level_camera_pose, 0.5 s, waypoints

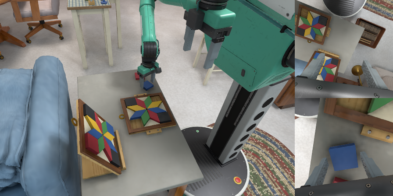R 32 694 849, -1 100 0, -75 0 -66, 69. L 141 260 441, -1 100 1, 44 1 -90, 79. Camera 724, 3 69 72, 100 -5 0
R508674462499600500425500434069 L535565360499600501544501410079

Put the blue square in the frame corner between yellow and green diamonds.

R508674462499600500425499434050
